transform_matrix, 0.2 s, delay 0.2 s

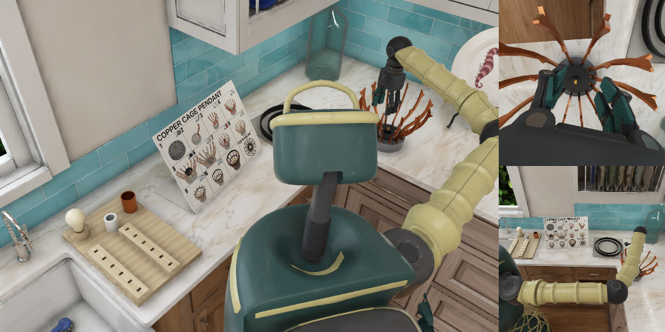R 811 -592 187, 0 0 -100, 97 26 0, 60. Base. Camera -445 258 1143, 72 -19 -66, -24 -97 1
matrix: -0.258 0.966 0.003 0.811 0.966 0.258 0.005 -0.592 0.004 0.005 -1.000 0.187; gripper: 0.060
base: 0.000 0.000 0.000

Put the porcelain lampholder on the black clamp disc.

matrix: -0.304 0.953 -0.007 0.789 0.953 0.304 0.008 -0.494 0.009 -0.005 -1.000 0.251; gripper: 0.062
